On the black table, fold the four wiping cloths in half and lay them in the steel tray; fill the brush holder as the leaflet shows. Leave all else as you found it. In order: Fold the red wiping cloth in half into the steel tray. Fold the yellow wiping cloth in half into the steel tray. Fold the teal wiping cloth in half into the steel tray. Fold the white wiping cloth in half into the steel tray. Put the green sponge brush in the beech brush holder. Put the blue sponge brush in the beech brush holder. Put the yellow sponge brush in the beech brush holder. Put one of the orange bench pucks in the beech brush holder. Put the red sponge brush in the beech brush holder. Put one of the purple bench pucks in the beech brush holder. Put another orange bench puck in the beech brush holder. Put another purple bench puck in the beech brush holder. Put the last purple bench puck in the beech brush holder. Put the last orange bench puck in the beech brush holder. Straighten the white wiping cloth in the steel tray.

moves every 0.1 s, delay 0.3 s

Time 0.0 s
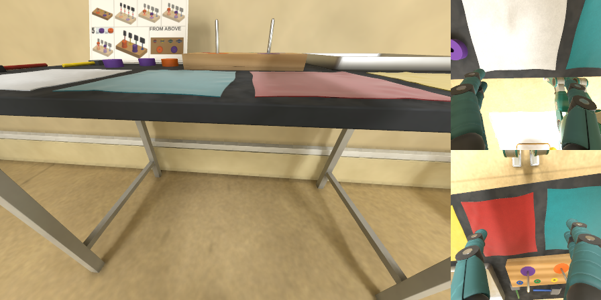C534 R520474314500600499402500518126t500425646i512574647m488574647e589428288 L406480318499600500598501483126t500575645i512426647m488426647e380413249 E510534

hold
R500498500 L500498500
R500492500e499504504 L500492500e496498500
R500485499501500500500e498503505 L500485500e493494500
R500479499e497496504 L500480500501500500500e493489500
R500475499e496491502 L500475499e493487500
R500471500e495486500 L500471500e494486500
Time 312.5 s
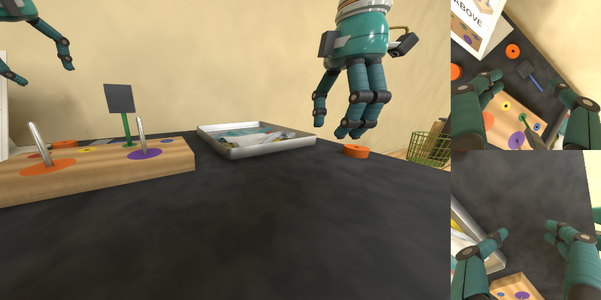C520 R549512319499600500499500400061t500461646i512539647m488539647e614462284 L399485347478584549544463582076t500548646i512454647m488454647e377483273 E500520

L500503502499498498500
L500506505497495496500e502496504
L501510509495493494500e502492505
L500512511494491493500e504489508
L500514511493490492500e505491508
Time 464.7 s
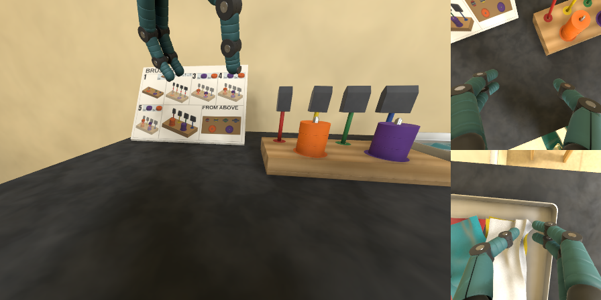C520 R693524317537593500500500400020t500481646i512518646m488518647e631464254 L487492313522591536585500448092t500555645i512446647m488446647e402425284 E500520

R500505500
R500506500
R500506500
R500506500
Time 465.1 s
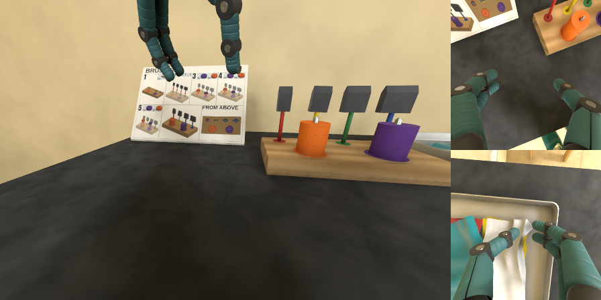C520 R693527317537593500500500400020t500481646i512518646m488518647e631465254 L487492313522591536585500448092t500555645i512446647m488446647e402425284 E500520

R500506500
R500506500
R500505500
R500505500
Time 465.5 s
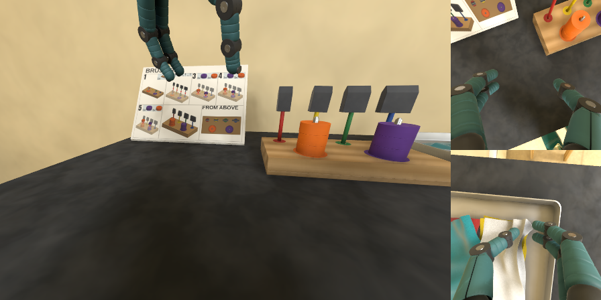C520 R693529317537593500500500400020t500481646i512518646m488518647e631466254 L487492313522591536585500448092t500555645i512446647m488446647e402425284 E500520

R500505500
R500506500
R500506500
R500505500
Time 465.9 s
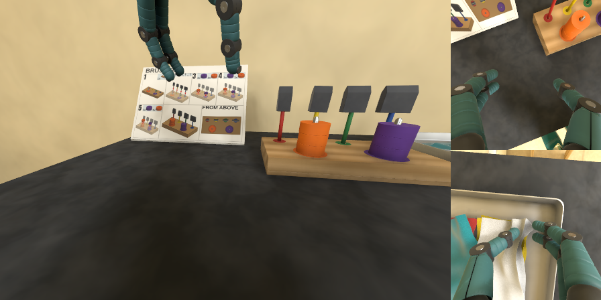C520 R692532317537593500500500400020t500481646i512518646m488518647e631467254 L487492313522591536585500448092t500555645i512446647m488446647e402425284 E500520

hold
hold
hold
R500500499t500506500i500496501m500494500
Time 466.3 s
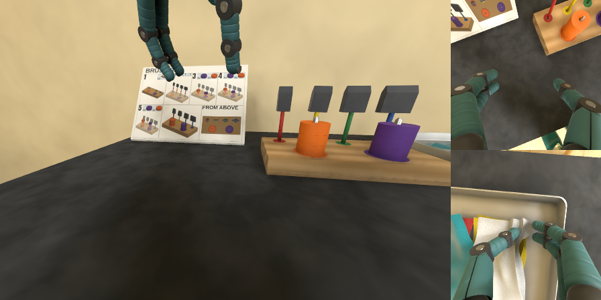C520 R692534317537593500500500400020t500481646i512518646m488518647e631468255 L487492313522591536585500448092t500555645i512446647m488446647e402425284 E500520

R500501498
R500501497t500506500i500496501m500494500
R500500497t500506500i500494500m500494500
Rt500506500i500494500m500494500
R500500499t500506500i500493500m500494500
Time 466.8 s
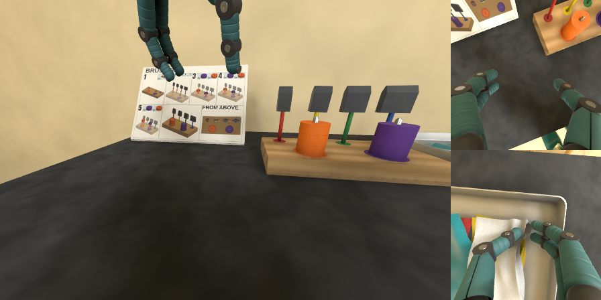C520 R692534316537593500500500400012t500485646i512515647m488513647e631468254 L487492313522591536585500448092t500555645i512446647m488446647e402425284 E500520

Rt500506499i500494499m500494499
Rt500506499i500493499m500494499
Rt500505500i500494500m500494500
Rt500505500i500495500
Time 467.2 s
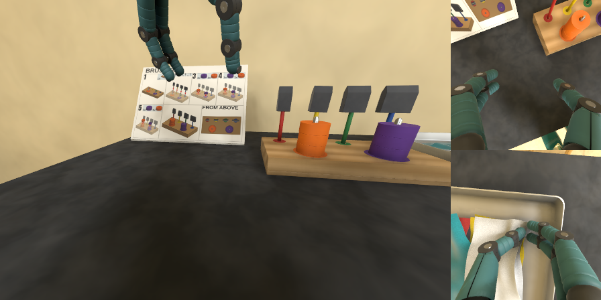C520 R692534315537593500500500400000t500493646i512508647m488506647e632467253 L487492313522591536585500448092t500555645i512446647m488446647e402425284 E500520

Rt500501499i500499499m500499499
Rt500507497i500494497m500494497
R500501499t500512494i500490495m500490495
R500502498t500515493i500487495m500487495
R500503497i500488495
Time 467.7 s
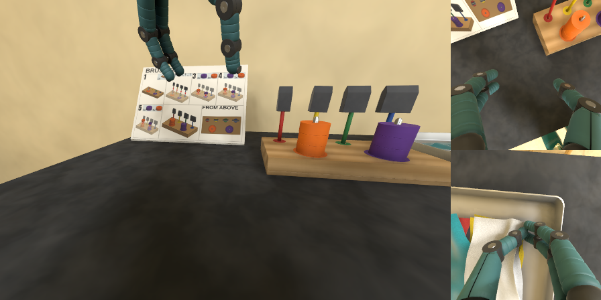C520 R692534315537593500500500400000t500495646i512505647m488504647e632467253 L487492313522591536585500448092t500555645i512446647m488446647e402425284 E500520

R500503496m500489495
R500502495
R500501495
R500500495
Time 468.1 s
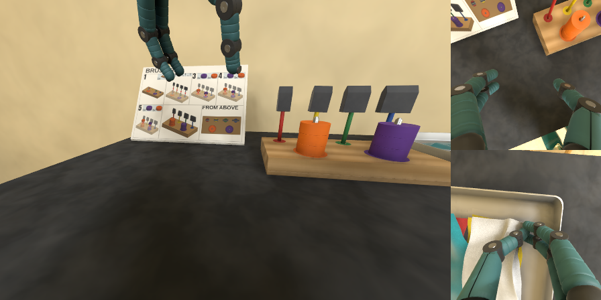C520 R692535314537593500500500400000t500498645i512503647m488501647e632467252 L487492313522591536585500448092t500555645i512446647m488446647e402425284 E500520

R500500496
hold
hold
hold
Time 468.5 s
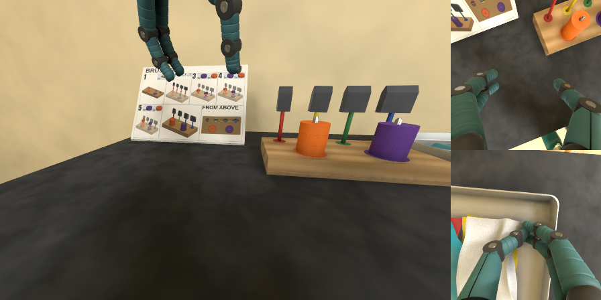C520 R692536312538593500500500400000t500498645i512503647m488501647e633466250 L487492313522591536585500448092t500555645i512446647m488446647e402425284 E500520

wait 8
R500498501
R501495501t500510495i500492496m500492496
R501491501t500498498i500502498m500504498
R500489501t500481500i500516499m500515499
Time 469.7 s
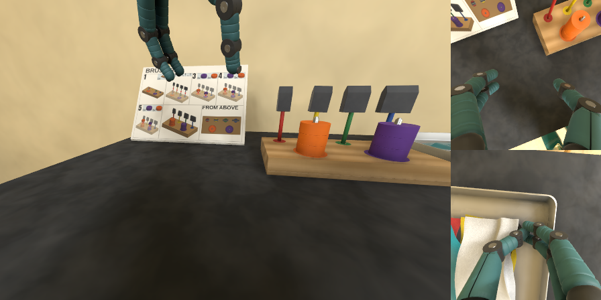C520 R692535312537593500500500400000t500498645i512503647m488501647e633465250 L487492313522591536585500448092t500555645i512446647m488446647e402425284 E500520

R500488502501500499500t500478501i500516500m500521500
R499488503t500480501i500519501
R499488503500500500500m500513501
R498489503
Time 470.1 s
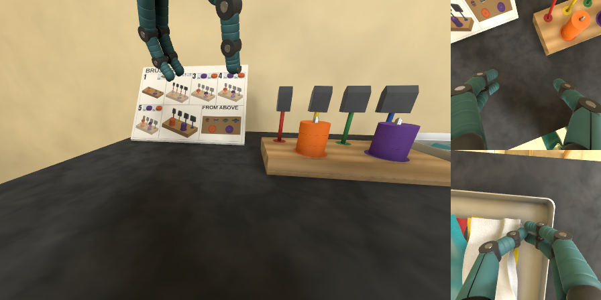C520 R692532313538593500500500400002t500489645i512509645m488508645e633464250 L487492313522591536585500448092t500555645i512446647m488446647e402425284 E500520

R495491504
R493492504
R493492505
R493492505
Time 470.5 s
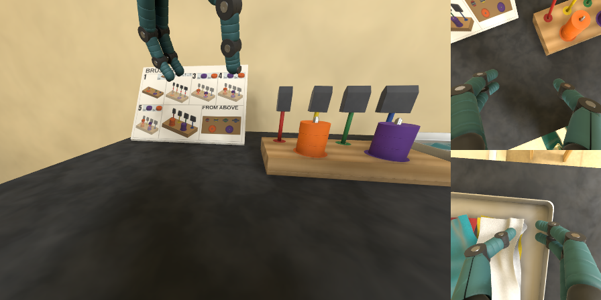C520 R691526314538593500500500400033t500475645i512524647m488524647e632462250 L487492313522591536585500448092t500555645i512446647m488446647e402425284 E500520

R492493506
R492493506
R492493505
R493493505
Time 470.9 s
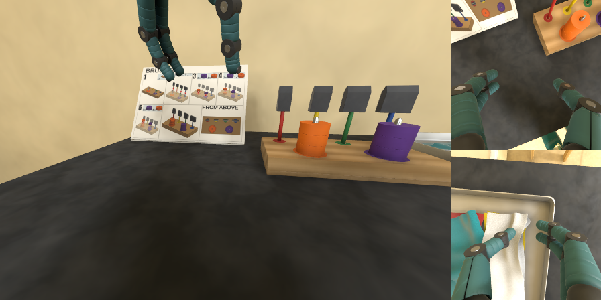C520 R688523316538593500500500400033t500474645i512524647m488524647e632462250 L487492313522591536585500448092t500555645i512446647m488446647e402425284 E500520

R494494504
R495496503
R498498502
hold
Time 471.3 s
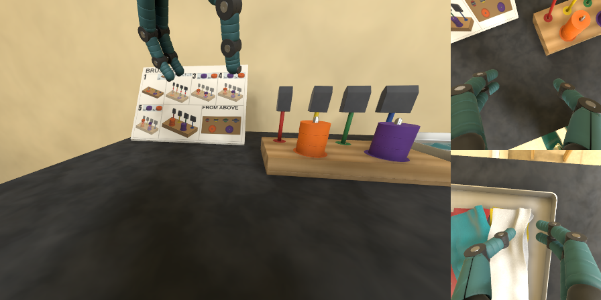C520 R685520318538593500500500400033t500474645i512524647m488524647e632461251 L487492313522591536585500448092t500555645i512446647m488446647e402425284 E500520

R500500500
hold
Rt500504500i500496500m500496500
R499502500500499500500t500502500i500498500m500498500
R498504500t500501500m500498500
R498505500500499500500t500502500i500498500m500498500
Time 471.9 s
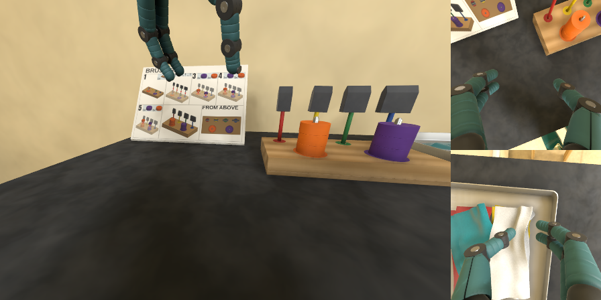C520 R684519319538593500500500400033t500474645i512524647m488524647e632461251 L487492313522591536585500448092t500555645i512446647m488446647e402425284 E500520

R497505501500498500500t500507498i500494498m500494498
R497506501t500501500i500499500m500499500
R498506500500499500500t500505499i500496499m500496499
R498505500500499500500t500500501i500500501m500499500
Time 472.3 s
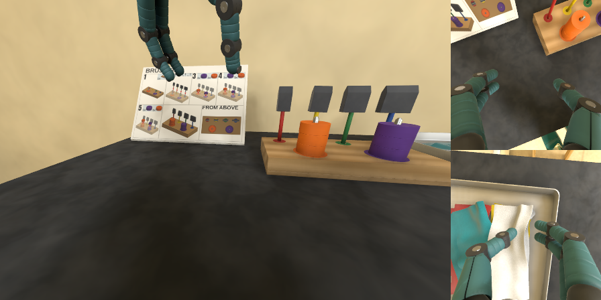C520 R684521319538593501502500400027t500477645i512522647m488521647e632461250 L487492313522591536585500448092t500555645i512446647m488446647e402425284 E500520

R497505500500499500500t500505499i500496499m500496499
R497505500500498500500t500498501i500501501m500502501
R498505500
R498505500500499501500
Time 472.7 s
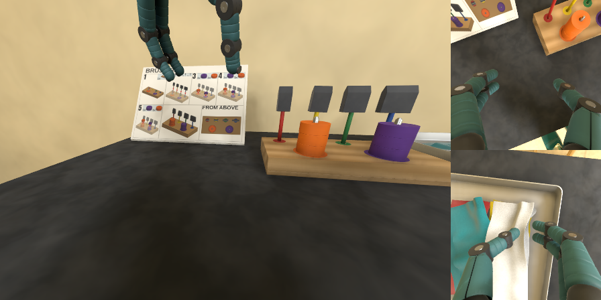C520 R682524319538593502504500400019t500482645i512518646m488518646e632461250 L487492313522591536585500448092t500555645i512446647m488446647e402425284 E500520

R498505501500499501500
R498505501500499500500t500499500i500501500
R498505501
R498505500500499500500
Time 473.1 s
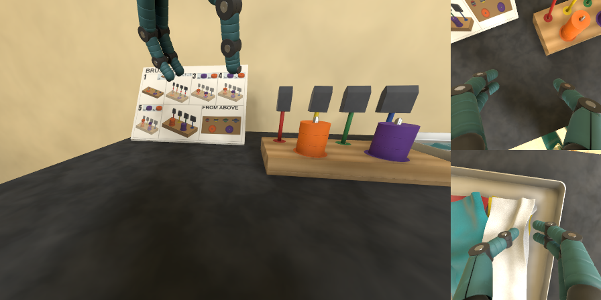C520 R681526320537593502506500400023t500480645i512519647m488520647e632461249 L487492313522591536585500448092t500555645i512446647m488446647e402425284 E500520

R499506500
R500506500
R500506500
R500506500
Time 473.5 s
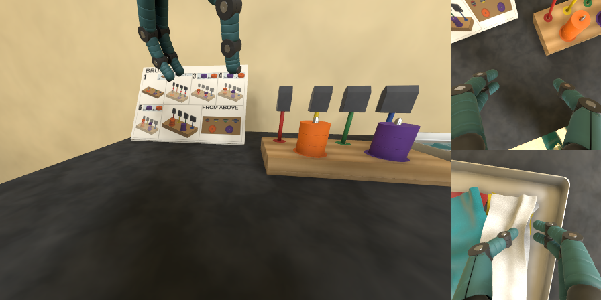C520 R680528320537593503507500400024t500479645i512520647m488520647e632462249 L487492313522591536585500448092t500555645i512446647m488446647e402425284 E500520

R500506500
R500505500
R500505500
R500506500
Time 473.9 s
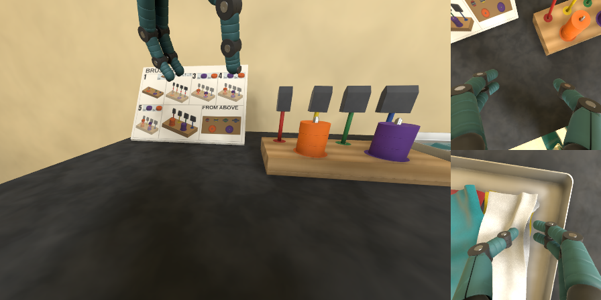C520 R680531320537593503508500400024t500479645i512520647m488520647e633463249 L487492313522591536585500448092t500555645i512446647m488446647e402425284 E500520

R500506500
R500505500
R500505500
hold
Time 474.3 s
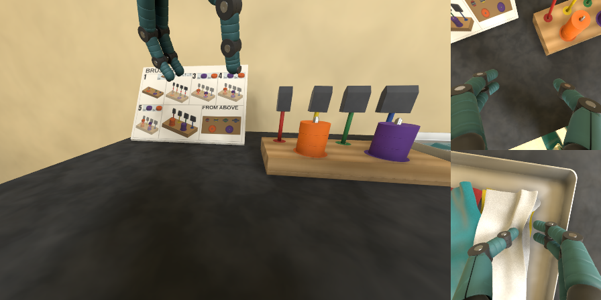C520 R680533320537593503508500400024t500479645i512520647m488520647e632464250 L487492313522591536585500448092t500555645i512446647m488446647e402425284 E500520

hold
hold
hold
Rt500505500i500495500m500495500
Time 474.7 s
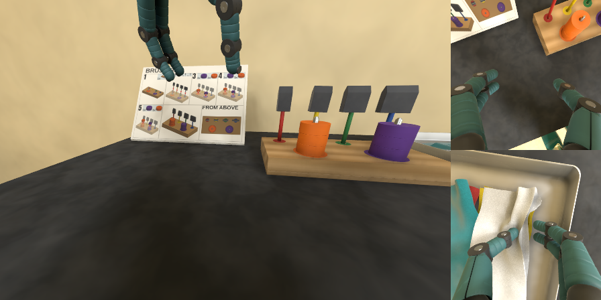C520 R680535320537593503507500400024t500479645i512520647m488520647e632465250 L487492313522591536585500448092t500555645i512446647m488446647e402425284 E500520

R500500499
R500500498i500495500m500494500
R500500497t500505500i500495500m500494500
R500500496t500505500i500495500m500494500
R500500496i500495500m500494500
R500501496t500505500i500495500m500494500
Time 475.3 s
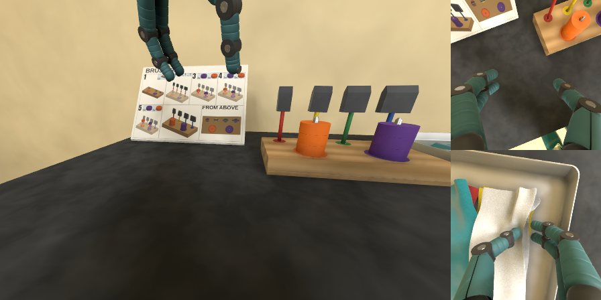C520 R680535319537593503507500400014t500484645i512515647m488515647e633464250 L487492313522591536585500448092t500555645i512446647m488446647e402425284 E500520

R500501497t500505500i500495500m500494500
R500501497t500505500i500494500m500494500
R500501496t500505500i500494500m500494500
R499501495t500506499i500494499m500494499
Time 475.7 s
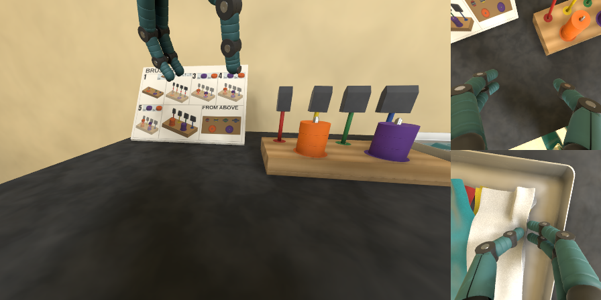C520 R680535317537593503507500400003t500489645i512510647m488508647e633463248 L487492313522591536585500448092t500555645i512446647m488446647e402425284 E500520

R499501495t500504499i500493499
R500501495t500508497i500494497m500493497
R500501496t500513494i500490495m500489495
R500501497t500517492i500488494m500486494
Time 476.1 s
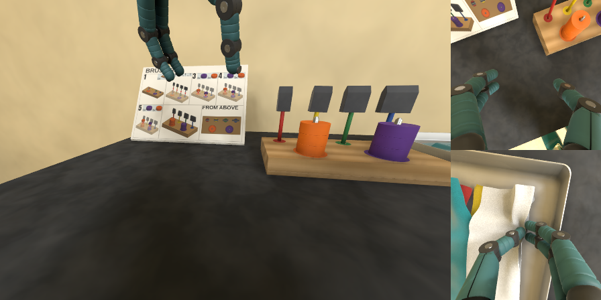C520 R680535316537593503508500400000t500491647i512506648m488505648e633462247 L487492313522591536585500448092t500555645i512446647m488446647e402425284 E500520

hold
hold
hold
Rm500487493
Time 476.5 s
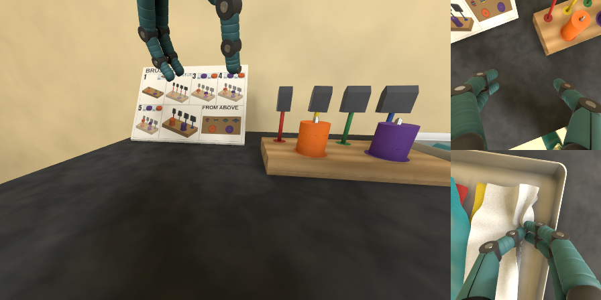C520 R680535314537593503507500400000t500492646i512505647m488504648e634461245 L487492313522591536585500448092t500555645i512446647m488446647e402425284 E500520

Rt500515493i500489495m500487494
R500500501t500509495i500495497m500494496
R501499501t500498498i500505499m500504498
R501497501t500492499i500511500m500511499
R500496501t500491500i500512500m500512499
R500495502i500509500
R500494502i500504500m500504500
R500491501t500491500i500509500m500510500
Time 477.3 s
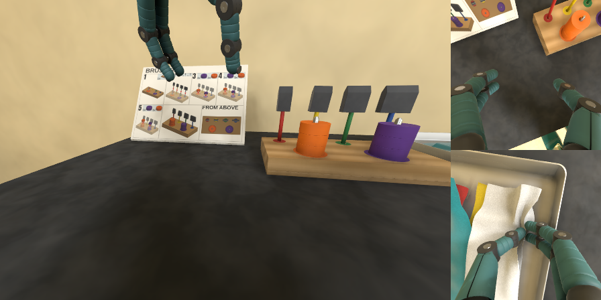C520 R680535314537593503508500400001t500490645i512508646m488507646e634461245 L487492313522591536585500448092t500555645i512446647m488446647e402425284 E500520

R501486500t500495500i500505500m500505500
R500482501t500490500i500511500m500511500
R500478501t500493500i500507500m500507500
R500475501
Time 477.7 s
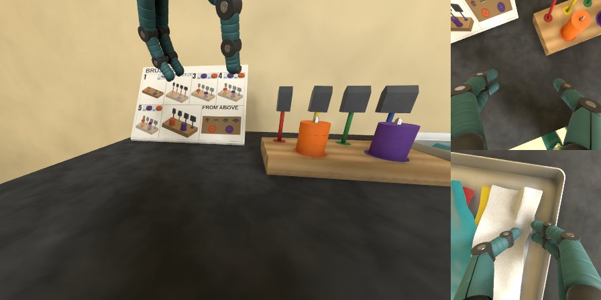C520 R680532315537593503507500400019t500482646i512517647m488517646e633460245 L487492313522591536585500448092t500555645i512446647m488446647e402425284 E500520

R501474500
R500478500
R500485500
R500492500
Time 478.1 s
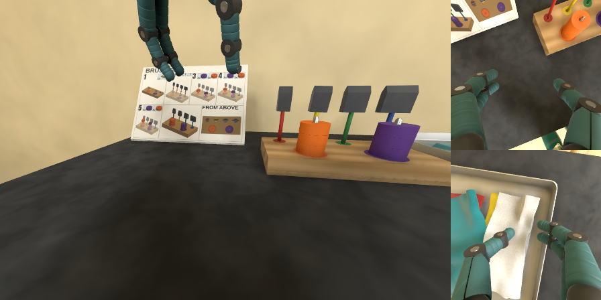C520 R680523315537593503507500400038t500472646i512527647m488527646e633457244 L487492313522591536585500448092t500555645i512446647m488446647e402425284 E500520

hold
hold
hold
hold
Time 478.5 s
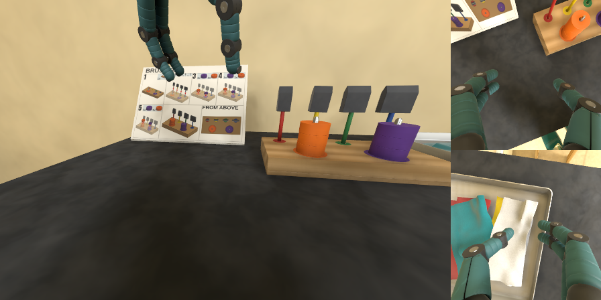C520 R680516316537593503507500400039t500471646i512527647m488528646e633455244 L487492313522591536585500448092t500555645i512446647m488446647e402425284 E500520

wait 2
Re501506498
hold
Re502510499
Re502512498
Re502512499
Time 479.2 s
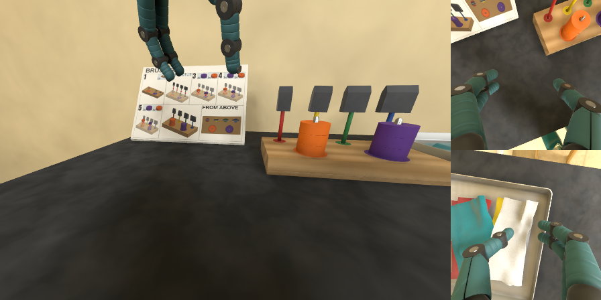C520 R680516315537593503508500400039t500471646i512527647m488528646e633456244 L487492313522591536585499448092t500555645i512446647m488446647e402425284 E500520

Re502511501
Re502514501
Re502515501
Re502516500
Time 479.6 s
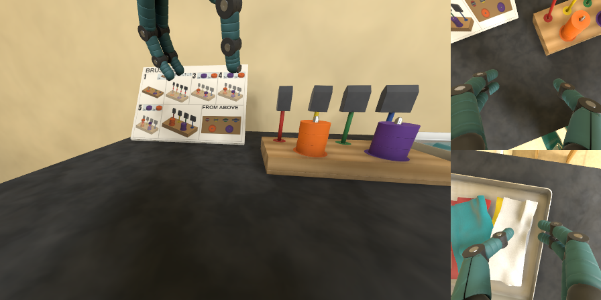C520 R680515316537593503508500400039t500471646i512527647m488528646e634461243 L487492313522591536585500448092t500555645i512446647m488446647e402424284 E500520

Re501517501 Le500502501
R500501500e500520503
R501499500e499520503
R500501499500499499500t500495500i500505500m500505500e500519503
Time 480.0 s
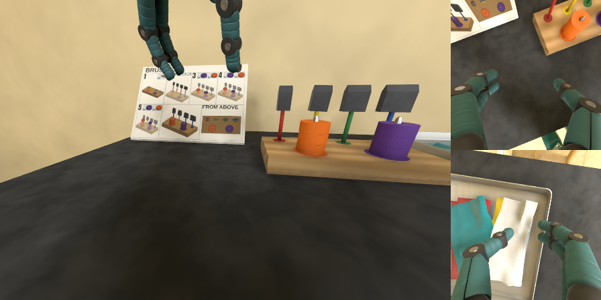C520 R680515316537593503508500400039t500471646i512527647m488528646e635469244 L486492313522591535585499448092t500555645i512446647m488446647e402425284 E500520

R499497496500496498500t500487500i500513500m500513500e502508493
R496493493501493498500t500479500i500521500m500521500
R494487489503489497500t500478500i500523500m500523500
R491487487503485496500m500516500
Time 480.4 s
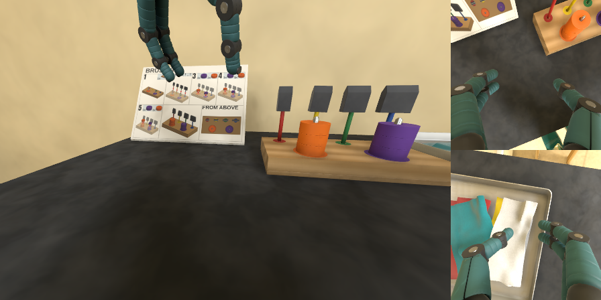C520 R680516315538593504509500400043t500469646i512529647m488530646e635476244 L487492313522591535585499448092t500555645i512446647m488446647e402425284 E500520

R491485487503484496500
R491485486503484496500
R491486486503484496500
R491487485503484496500
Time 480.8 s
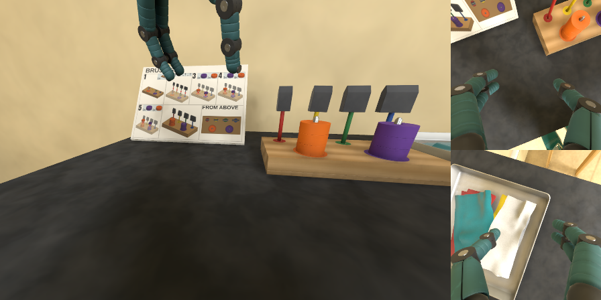C520 R677509310541590516531503405090t500446646i512553647m488553647e637475230 L487492313522591536585499448092t500555645i512446647m488446647e402425284 E500520

R489490485503484495500
R487493484503485495500
R486495483503485496500
R485496483503484496500e495517474
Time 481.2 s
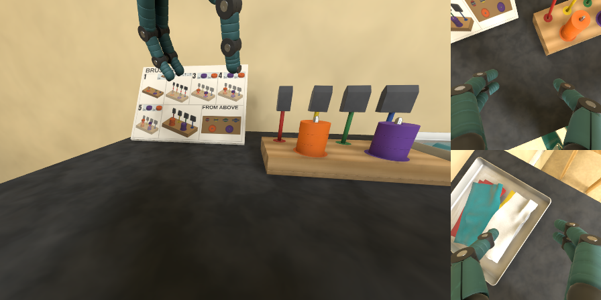C520 R673504305541586529551505414092t500445646i512554647m488554647e638480221 L487492313522591536585499448092t500555645i512446647m488446647e402425284 E500520

R485497484503484496500e494515474
R485497484503484496500
R485497483503484496500
R484498483503484495500
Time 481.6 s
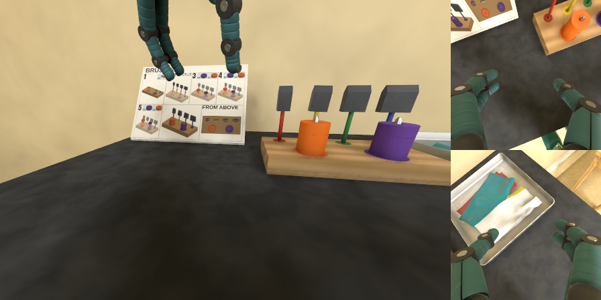C520 R666501297537581544572504431092t500445646i512554647m488554647e635491207 L487492313522591536585499448092t500555645i512446647m488446647e402425284 E500520

R484498483503484495500
R486498484503485496500
R489498487502488497500
R492499492502492498500
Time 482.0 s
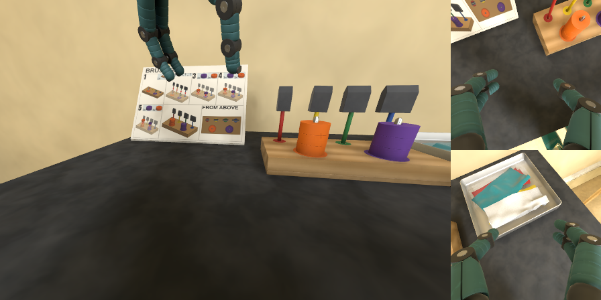C520 R659500291532577555586502448092t500445646i512554647m488554647e632497199 L487492313522591536585500448092t500555645i512446647m488446647e402425284 E500520

R495499496501496499500
hold
hold
hold
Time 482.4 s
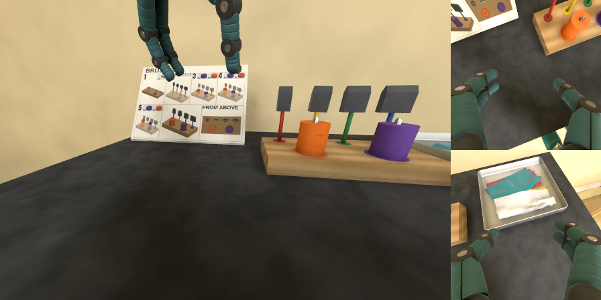C520 R655499286526574563593499463092t500445646i512554647m488554647e628502192 L487492313522591536585500448092t500555645i512446647m488446647e402425284 E500520

hold
hold
hold
hold
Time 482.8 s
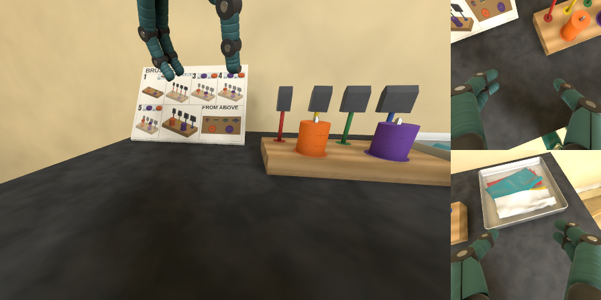C520 R655499286526574562593499463092t500445646i512554647m488554647e628502192 L487492313522591536585500448092t500555645i512446647m488446647e402425284 E500520

hold
hold
hold
hold
